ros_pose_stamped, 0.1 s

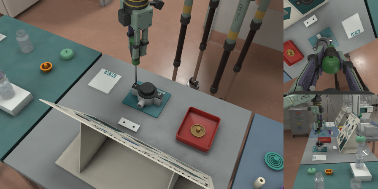R 685 112 218, 2 0 -100, -17 -99 -1, 31. Camera 1087 562 734, -44 -46 -77, -74 68 2
pose: {position: {x: 0.6853, y: 0.1119, z: 0.2183}, orientation: {x: -0.996, y: 0.086, z: -0.010, w: 0.003}}
gripper: {position: 0.0308}

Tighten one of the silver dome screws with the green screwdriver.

pose: {position: {x: 0.6851, y: 0.1129, z: 0.2153}, orientation: {x: -0.940, y: 0.341, z: -0.007, w: -0.001}}
gripper: {position: 0.0214}
